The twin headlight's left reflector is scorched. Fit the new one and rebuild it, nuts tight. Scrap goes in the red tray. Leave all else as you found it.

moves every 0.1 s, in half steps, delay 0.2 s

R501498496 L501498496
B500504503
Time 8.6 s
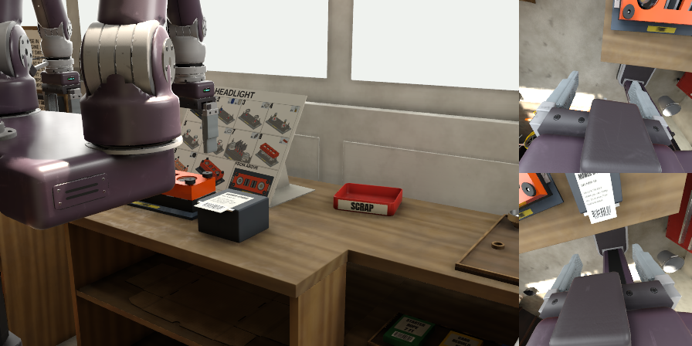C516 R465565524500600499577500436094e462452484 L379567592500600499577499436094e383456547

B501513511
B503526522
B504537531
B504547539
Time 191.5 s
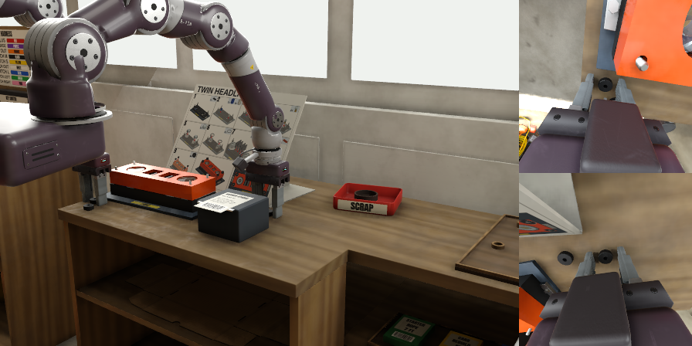C516 R502618571500600500583500445044e473506538 L391618597500600500583500444043e376495576

hold
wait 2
R498498500500498500460 L498498500500500500460
R498498500500498498460 L498498500500500500460
R498498500500500498469 L498498498500500500460
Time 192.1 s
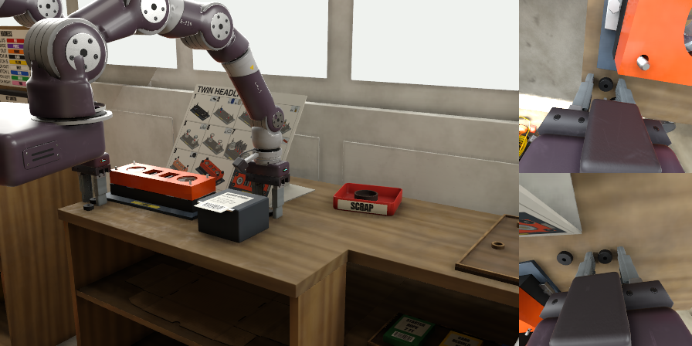C516 R502618571500600500584500445032e473506538 L391618597500600500583500444041e376495576

hold
R498492498 L498494500
R498482498 L498484500
R492466501500498500500 L500462502
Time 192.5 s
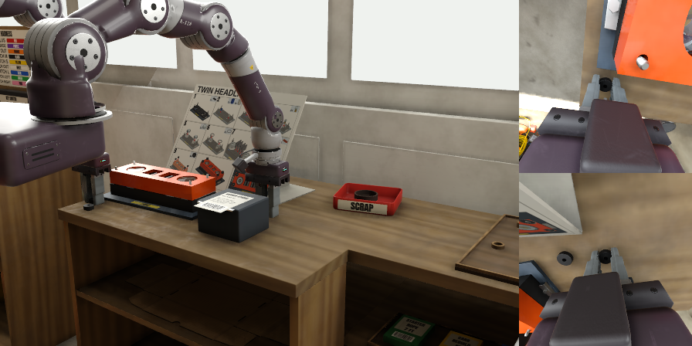C516 R502617571501600500584499445022e473506538 L391618597500600500583500444024e376495576

R480448507500496500500 L507436507500502500500
R463436514500492500500 L517418519500504500500
R443432524500490502500 L531412532500506500500
R427436533498488502500 L541420544500506500500
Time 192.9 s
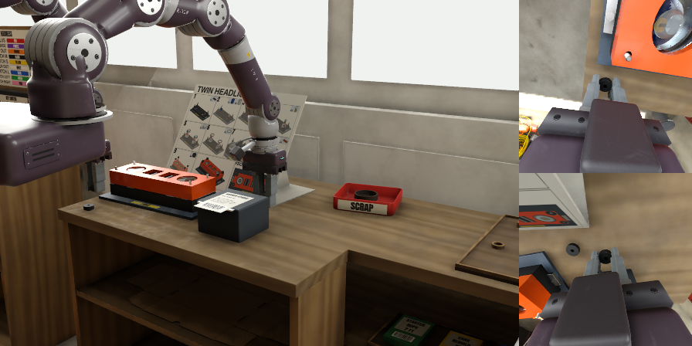C516 R499608573501600500585499448022e469496538 L393605599500600501582500443024e374485574

R418444536498488502500 L542440546498506500500
R414452539500488502500 L536466539
R409460540500490502500 L520492522500502500500
R414470537500490502500 L509506508
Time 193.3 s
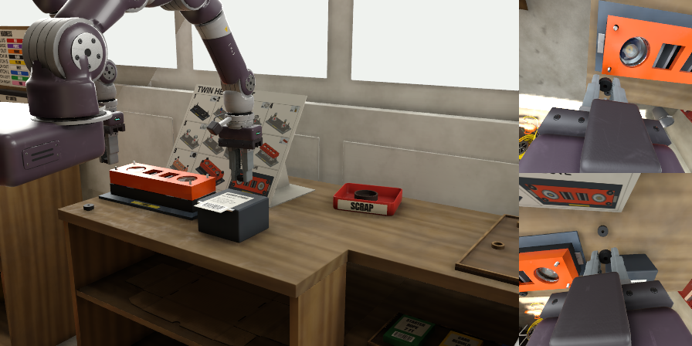C516 R482596580501600500590499456022e458485542 L402593609500600500580500440024e375481573

R421480534500490502500
R438496525500492500500
R465510514
R485514505502498502500
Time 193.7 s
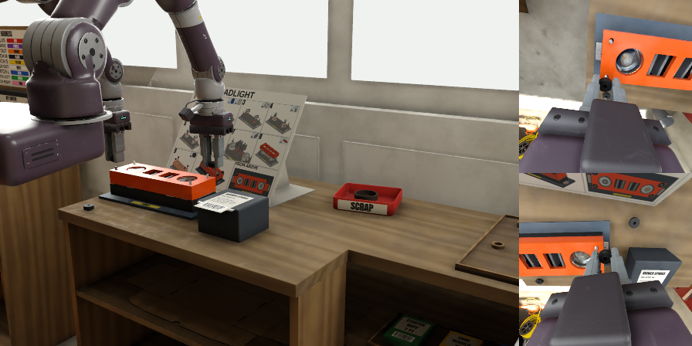C516 R466592587501600499592499462022e448482545 L403593610500600500580500439024e376482574

hold
R500502498
hold
R498498498
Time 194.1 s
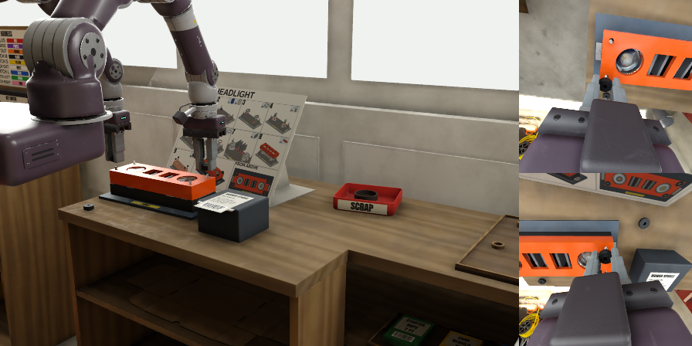C516 R465594588500600500593500463022e448483546 L403594610500600500580500439024e376482574

R498500498 L498500498
R500506498 L499506496
R500510498 L499510494
R500510498 L499512496
R498510498 L498512498
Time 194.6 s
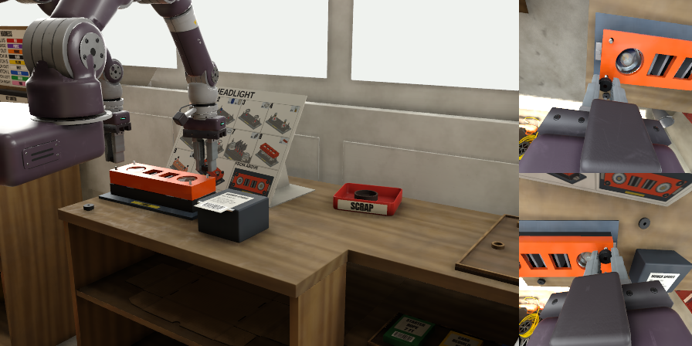C516 R465595588500600500593500463022e448484546 L403594610500600500580500439024e376483574

R498510498 L498512498
R498508498 L498508498
hold
L496500497
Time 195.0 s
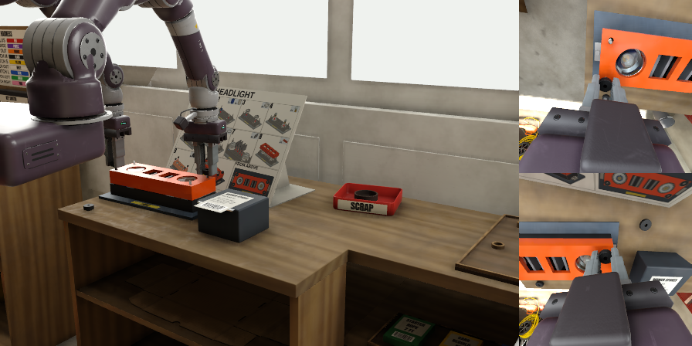C516 R465597589500600500593500463022e448486547 L403597609500600501580500439024e377485575

hold
hold
R499500496500546500500 L496498497502546500500
R499500496500592500500 L496498497502594502500
R499500496500610500500 L496498497500610502500
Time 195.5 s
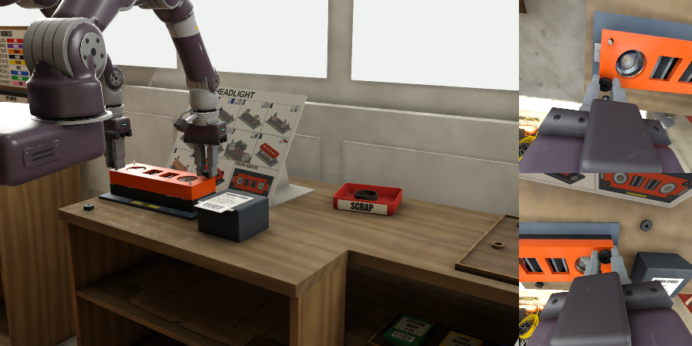C516 R465598588500600500591500459022e448486547 L403598609500600501577500436023e377485574

R499500496500612500500 L496500497500610502500
R499500496500612500500 L496500497502612502500
R499500496500610500500 L496498497504612503500
R499500494500610500500 L496498499504610503500
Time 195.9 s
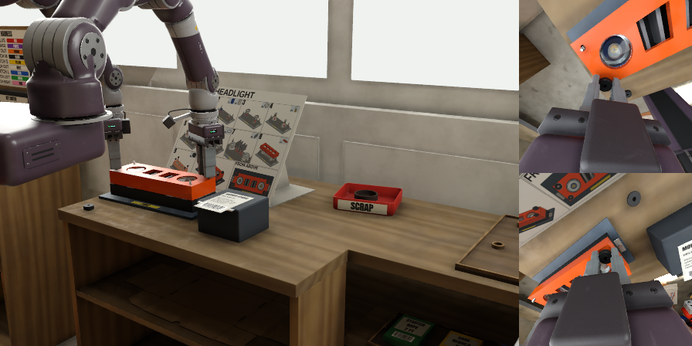C516 R465598589500600500532500405022e448486547 L403598609501600500506500400023e377485575

R499500494502612500500 L496498499502612502500
R499500494502612500500 L496498499502612502500
R499500494500614500500 L496498499504612501500
R499500494500614498500 L496498499504614501500
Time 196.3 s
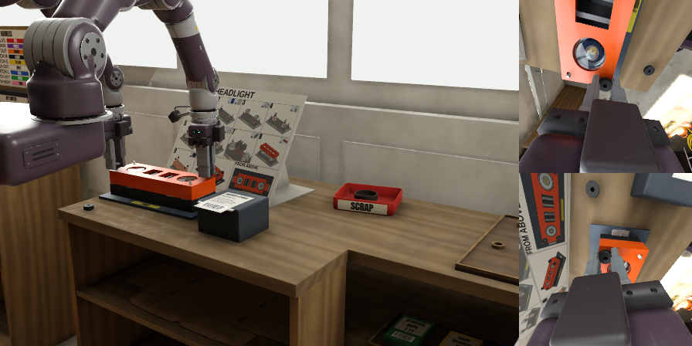C516 R465598589500600500453500412022e448486547 L403598609500600500430500428023e377485575

R499500492500612498500 L496498499502612502500
R499500492500610500500 L498498500502612502500
R498500491500602500500 L498498500502604502500
R498500491500566498500 L498498500502564500500
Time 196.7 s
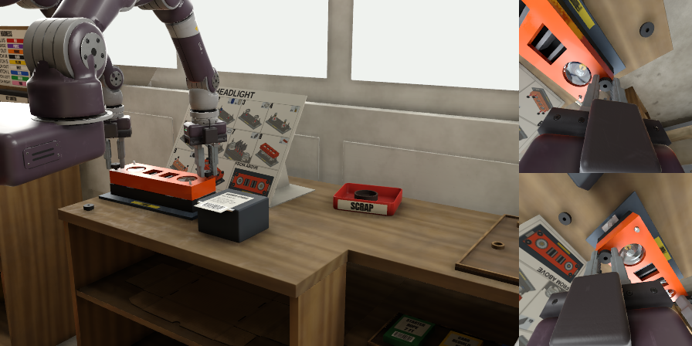C516 R465598589500600500403500477022e448487547 L403598609500600500400500504023e377485575

R498500491500524500500 L498498500502522500500
hold
hold
R498498498500500500500 L498498498500500500500
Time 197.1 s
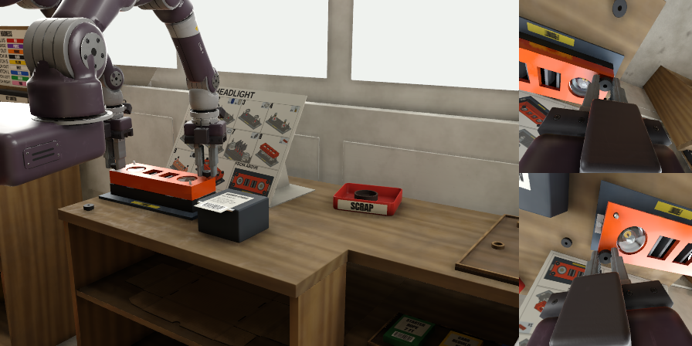C516 R465598589500600500401500516022e448486547 L403598609500600500409500542023e377485575

hold
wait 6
R498498498500500500513 L498498498500500500512
hold
hold
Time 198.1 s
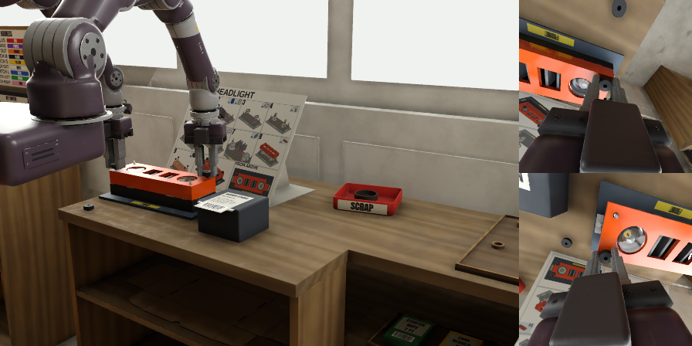C516 R465598589500600500401500516035e448487547 L403598609500600500409500542035e377485575

R498498498498470500500 L498498500502470500500
R499500496498422500500 L498498502502422500500
R497500493500392500500 L498498500500392498500
R497498495500382500500 L498498500498382498500
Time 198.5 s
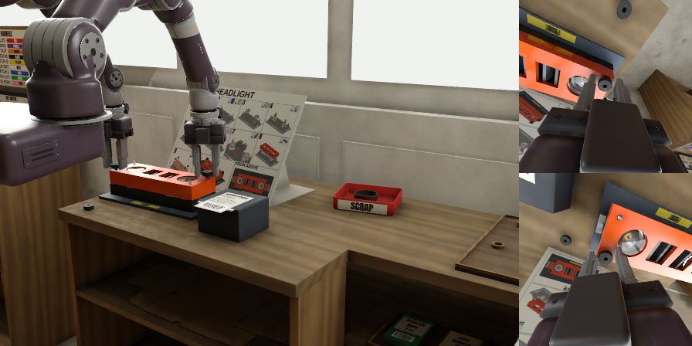C516 R465598589500600499401500489035e448487547 L403598610500600501401500516035e377485575

R498498498500382500500 L498498498498382498500
R498498498498382500500 L498500498500382500500
R500498498498382500500 L498500498500382500500
R500498500500382500500 L498498498498382498500
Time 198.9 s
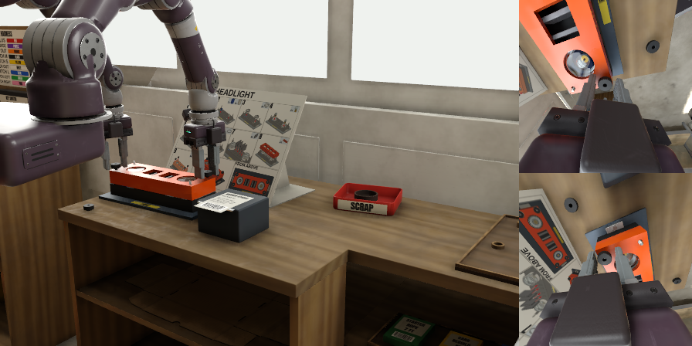C516 R465598588500600500438500422035e448486547 L403598610500600501419501441035e377485575

R498498498500382500500 L498498498498382498500
R498498498498382500500 L498498500500384500500
R498498498498382500500 L498498500500382500500
R498498498498382500500 L500498498498380498500
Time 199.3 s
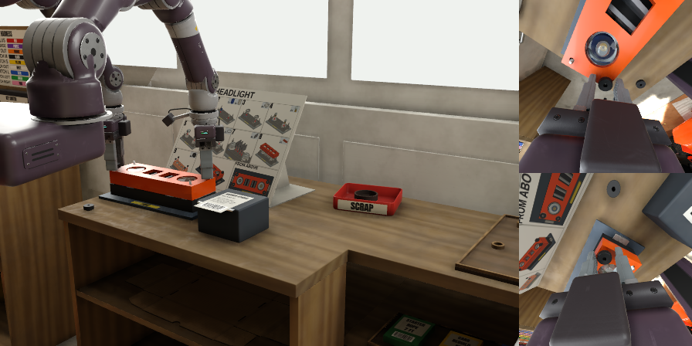C516 R465598588501600500533499406035e448486547 L403598610500600501506501400035e377485575

R498498498498384500500 L500498498498382498500
R498498500498380500500 L498498498500382498500
R498498500500382500500 L498498498500382498500
R498498498500380502500 L498498498498380498500
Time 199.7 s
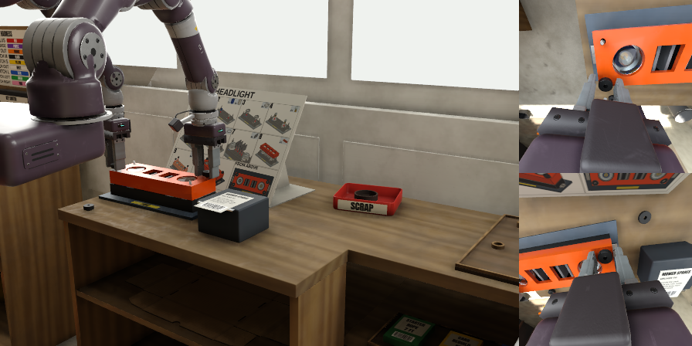C516 R465598588501600499594499467035e448486547 L403598610500600501582500442035e377485575

R499498496498382500500 L498498500498384498500
R498498498498382500500 L498498500500382498500
R498498500498382500500 L498498498500380498500
R500498498500384500500 L498498498498384498500
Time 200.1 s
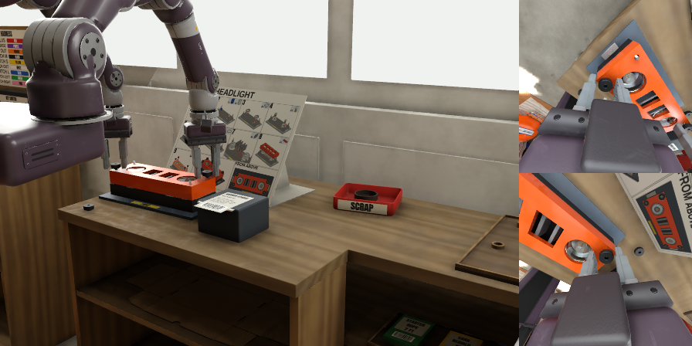C516 R465598588500600499584500554035e448486548 L403598610500600501596500529035e377485575

R498498498500382500500 L498498498498382498500
R498498498500380500500 L498498498500380500500
R498498498500382500500 L498498498500382500500
R500498498500384500500 L500498500500384498500
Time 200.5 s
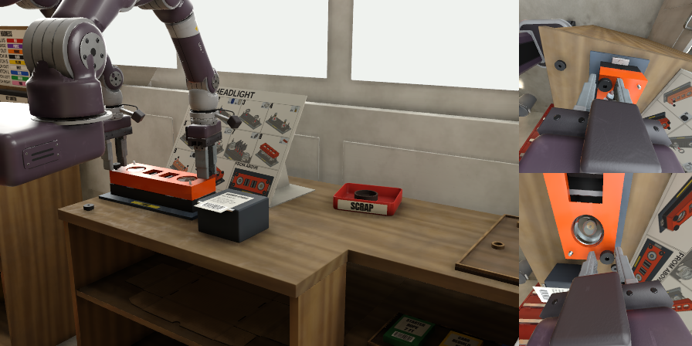C516 R465598588500600499511500599035e448486547 L403598610500600501537500593035e377485575

R498498500500384500500 L500498500500384498500
R498498500500384500500 L498500498500384498500
R498498498500412500500 L498498498500412498500
R498498498500460498500 L498498498500460500500
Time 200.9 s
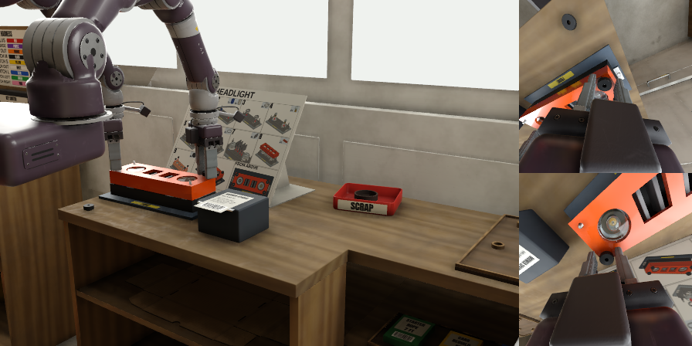C516 R465598588500600500438500579035e448486548 L403598610500600501462499592035e377485575

R498498498500490498500 L498498498500490500500
hold
R498498498500502500465 L498498500500502500465
L498498500500502500500
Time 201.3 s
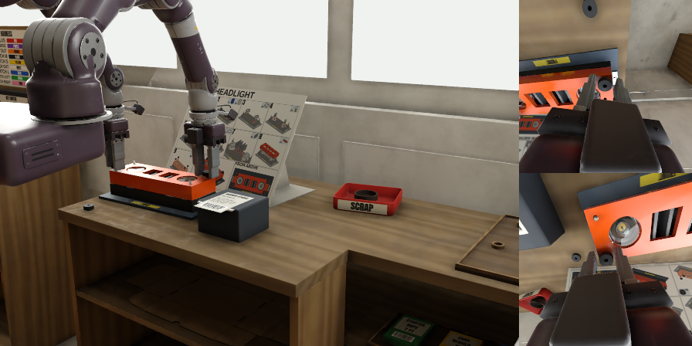C516 R465598588501600500418501557035e448486548 L403598610500600501436499577035e377485575

R500498498
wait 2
R500498498500532500500 L498498500500530500500
R500498498500580500500 L498498500500580500500
R500498498502608500500 L498498500502610500500
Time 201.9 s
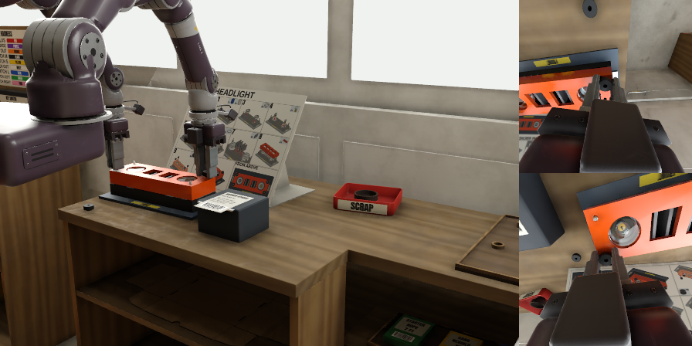C516 R465598588501600500420501560024e448486548 L403598609500600500439500580023e377485575

R500498498502618500500 L498498500502618502500
R503498496502620500500 L496498499502620502500
R503498496502620500500 L496498499502620502500
R503498494502620500500 L496498499502618502500
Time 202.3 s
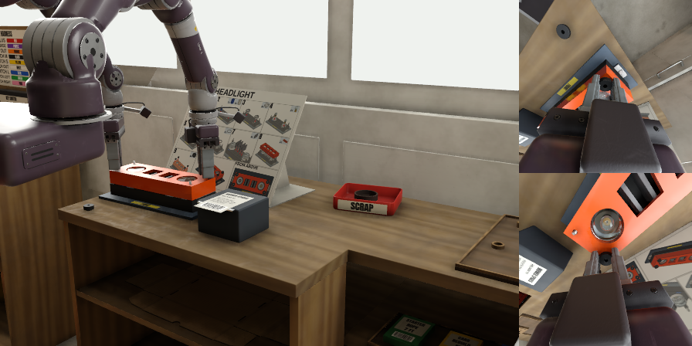C516 R464598589500600499488501599024e448487548 L403598609500600500515500599023e377485575

R503498494500620498500 L498498500502620502500
R501498492500620498500 L498498498502620500500
R501498492500620498500 L498498498502620500500
R501498492500620500500 L498498498502620500500
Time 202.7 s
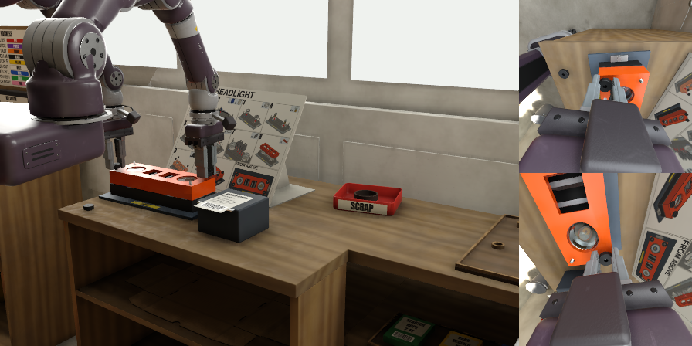C516 R465598589500600500569500572024e448487548 L403598610500600500586500550023e377485575

R499498492500620500500 L498498498504620501500
R500498490500620498500 L496498497504620501500
R498498489500620500500 L496498497502618502500
R498498491500620500500 L496498497502618502500
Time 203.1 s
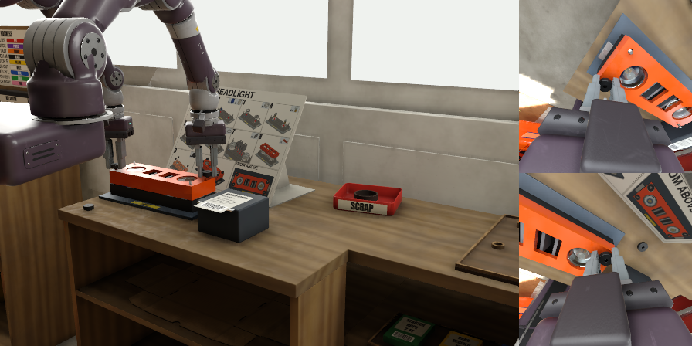C516 R465598589500600500600500491024e448487548 L403598610500600501593500463023e377485575

R498498491500620500500 L496498497502618502500
R496498491500620500500 L496498499502618502500
R495498493500620500500 L496498499504618503500
R495498493500620502500 L496498499504620503500
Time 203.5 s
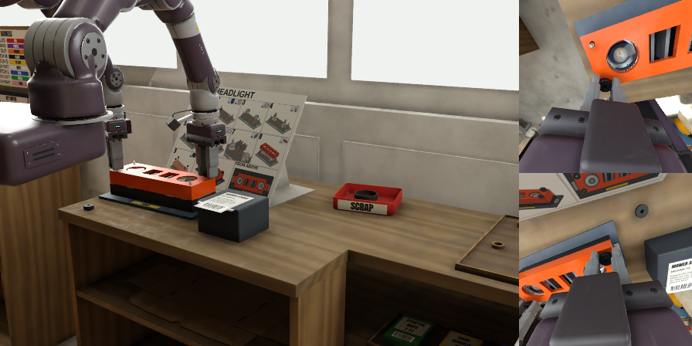C516 R466598589501600500555500417024e448487547 L404598609501600500530499404022e377485575

R495498495502620500500 L496498499504618503500
R495498495502620500500 L496498501504618501500
R494498497502620500500 L496496501504618501500
R494496497502620500500 L496496501504620501500
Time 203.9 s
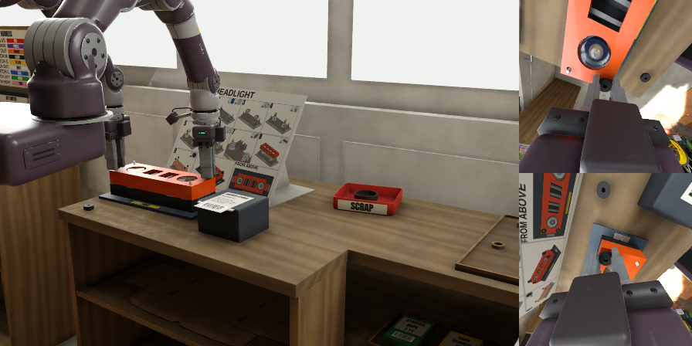C516 R466598589501600499480500402024e448487547 L404598609500600499453500412022e377485575

R496496497502618500500 L496496501504618501500
R496496499502622498500 L496496501504620501500
R498496500502620498500 L498496502504618501500
R498496500502588498500 L498496502502588500500
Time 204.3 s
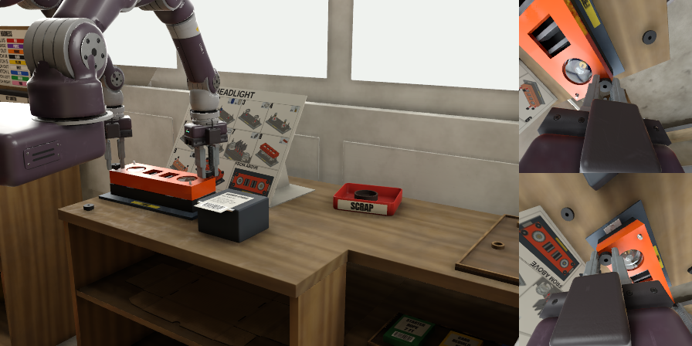C516 R465598588500600499406500465024e448487547 L403598609500600500400500492022e377485575

R498496500502538498500 L498496502502540500500
hold
R500496500
R500496500500500498500
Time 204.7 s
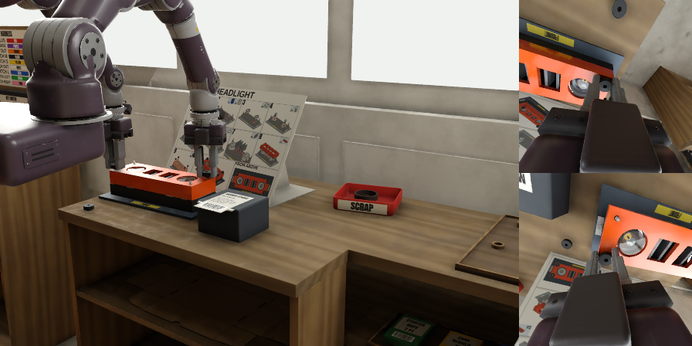C516 R465598588500600499401500515024e448487547 L403598609500600500410500543022e377485575

hold
L498498500500500500500
hold
hold
hold
L498498498500500500500
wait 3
R500496500500500498511 L498498500500500500513
hold
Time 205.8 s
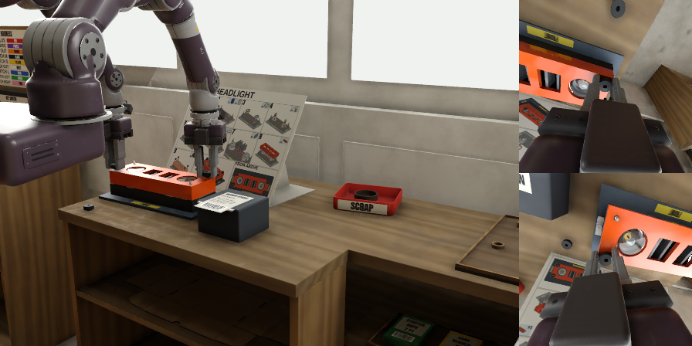C516 R465598588500600499401500515024e448487547 L403598609500600500410500543022e377486575

R498498498500498500500 L498498498500498500500
R498498498500464500500 L498498498502462498500
R498498498500416500500 L500496500502414498500
R498498498500390500500 L498496500500388498500
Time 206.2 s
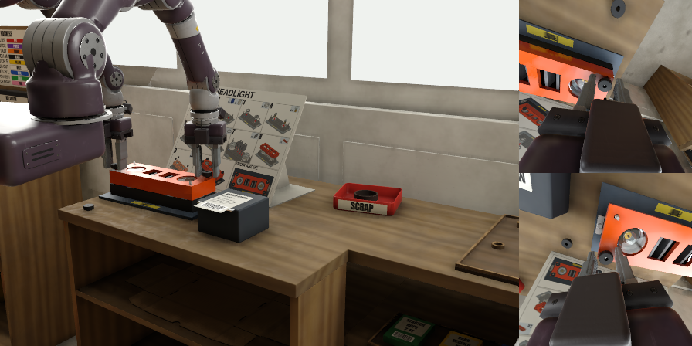C516 R465598588500600499400500504035e448487547 L403598609500600501405500532035e377485575

R498498498500382500500 L498498500498382498500
R498498498498382500500 L498498500498382500500
R498498498498382500500 L498498498498382500500
R498498500500382500500 L498498498500382498500
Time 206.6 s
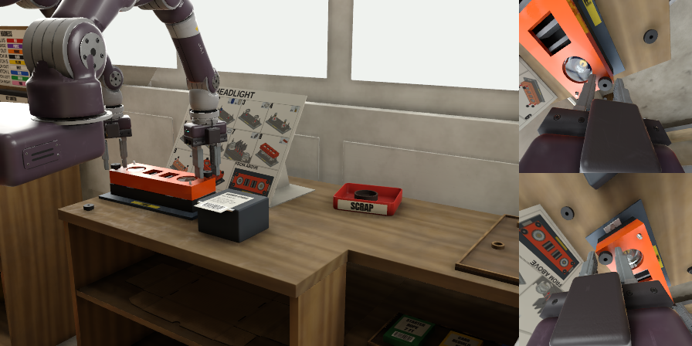C516 R465598588500600499432500427035e448487547 L403598610500600501414500449035e377485575

R498498498500384500500 L498498498500384498500
R498498498498382500500 L498498498498382500500
R498498498498382500500 L498498498498382500500
R500498500500382500500 L500498500500382498500
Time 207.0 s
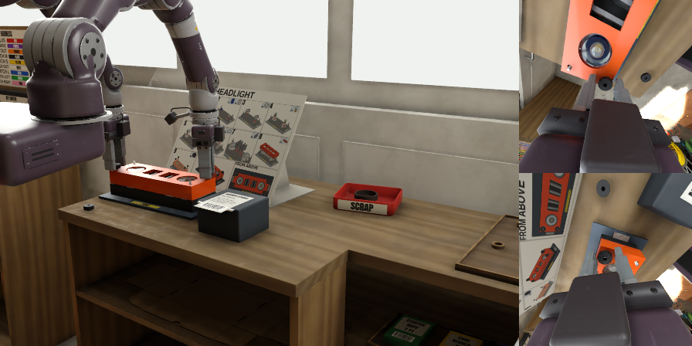C516 R465598588501600500514499401035e448486547 L403598609500600501486501401035e377485575

R500498498500382500500 L500498500500382498500
R498498498498382500500 L498498498498380498500
R498498498498382500500 L498498498498380498500
R498498498498382500500 L498498498500382498500
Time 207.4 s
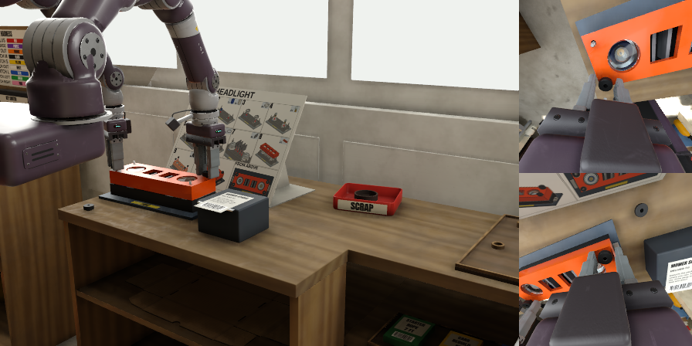C516 R465598588501600500586499449035e448486547 L403598610500600501569500428035e377485575

R498498498498382500500 L498498500500382498500
R498498498498382500500 L498498498498382498500
R498498498500382500500 L498500498498382498500
R498500498500382500500 L498500498498382498500
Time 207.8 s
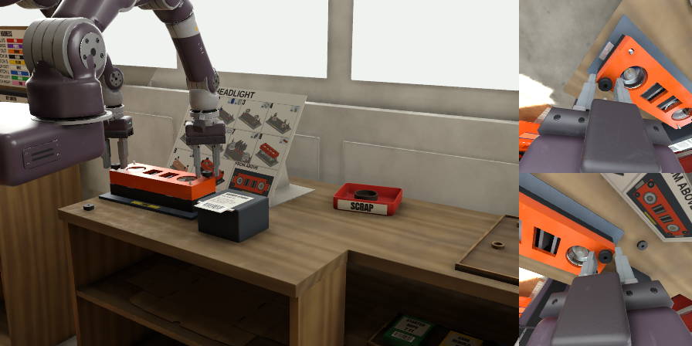C516 R465598588500600500597500525035e448486547 L403598610500600501600500498035e377485575

R498498498498382500500 L498498498500382498500
R498498500498382500500 L498498500500382500500
R498498500500382500500 L498498500498382498500
R498498498500382500500 L498498498500382498500
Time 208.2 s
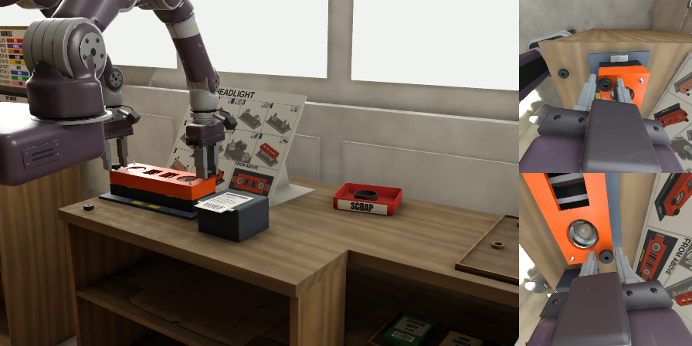C516 R465598588500600499531501595035e448487548 L403598610500600501555500583035e377485575

R498498498500384500500 L498498498500384498500
R498498498500380500500 L500498498500382498500
R500498498500384500500 L498498498498384498500
R500498498500420500500 L498498498498418500500
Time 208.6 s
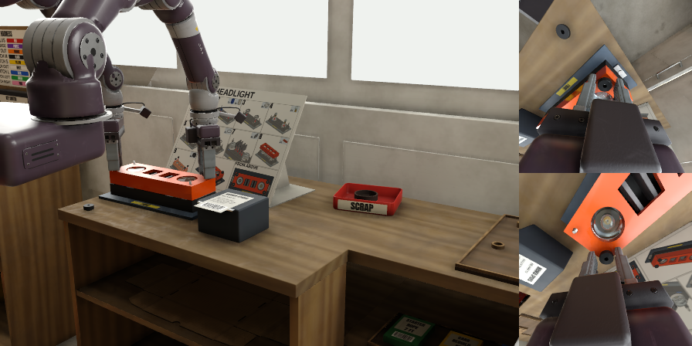C516 R465598588500600500454500589035e448487548 L403598610500600501480499598035e377485575

R498498498500466500500 L498498500500466500500
hold
hold
R498498498500500500465 L498498498500500500465
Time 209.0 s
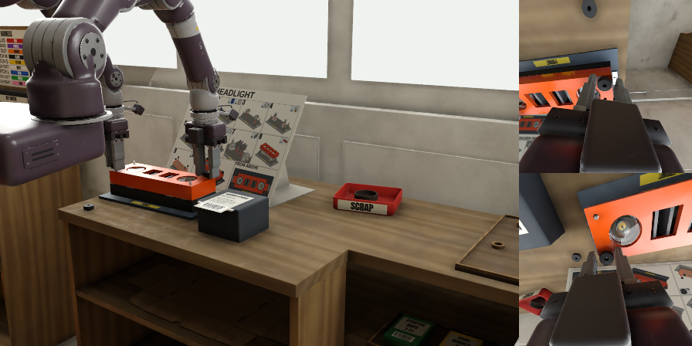C516 R465598588500600500418500557035e448486548 L403598610500600500437500578035e377485575

hold
L498498500
hold
R500498498500504498500 L498498500500502500500
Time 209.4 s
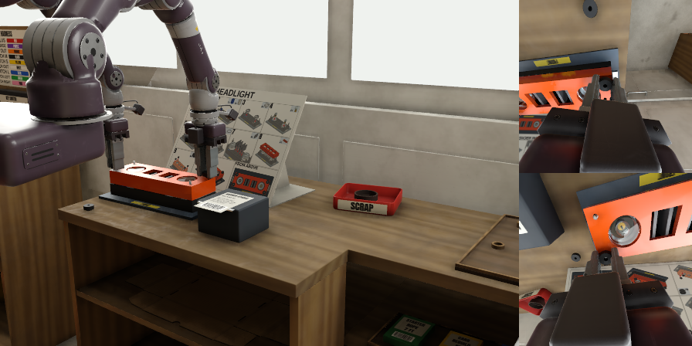C516 R465598589500600500418500557023e448486548 L403598609500600500437500578024e377485575

R500498498500536498500 L498498500502536500500
R500498498500584500500 L498498500502584500500
R501498496500612500500 L498498500502610502500
R501498496500618500500 L498498500502618502500
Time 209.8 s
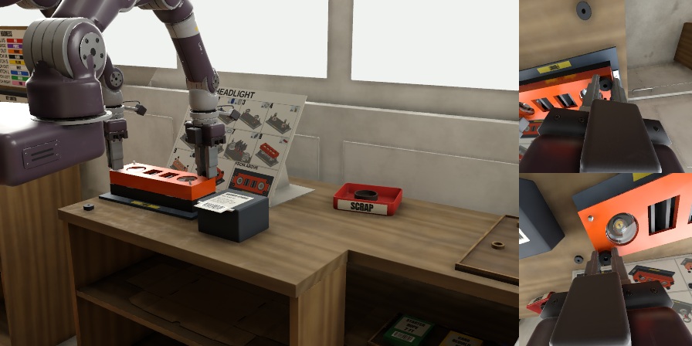C516 R465598589500600500439500579023e448487548 L403598609500600500463500593024e377485575

R501498496500618500500 L498498500502620502500
R501498496502618498500 L498498500504618503500
R501498496502620498500 L498498500504620501500
R501498496500620500500 L498498500502620500500
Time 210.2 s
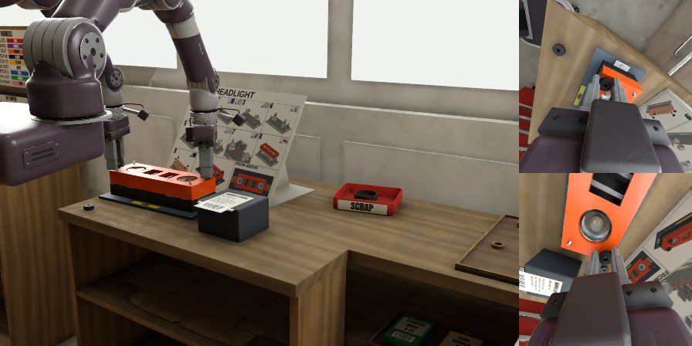C516 R465598589500600500523500597023e448487548 L403598609500600500549500587024e377485575

R501498496500620500500 L498498500502620500500
R501498496500618500500 L498498500502618500500
R499498496500620500500 L498498500504618501500
R499498496500620498500 L498498500504618501500
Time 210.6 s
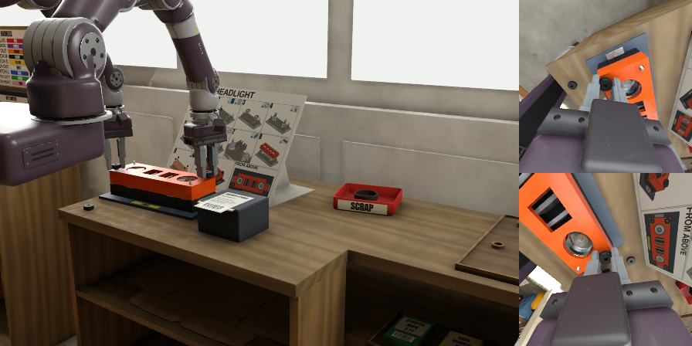C516 R465598589500600500585500552023e448487548 L403598609500600500596500527024e377485575

R499498496502618500500 L498498500502618502500
R499498496502620500500 L498498498502620502500
R499498496500620500500 L498498498502620502500
R499498496500620500500 L498498498502620502500
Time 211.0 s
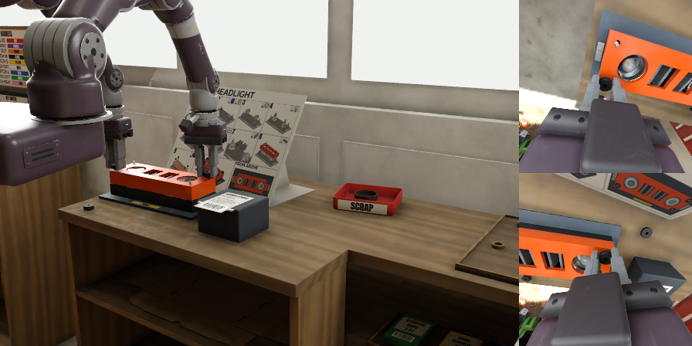C516 R465598589500600500590500456022e448487548 L403598609501600500574500433024e377485575

R499498496502620500500 L498498498504618503500
R499498496502618500500 L498498500504616501500
R499498496502616500500 L498498500504618501500
R499498496502618500500 L498498500504620501500
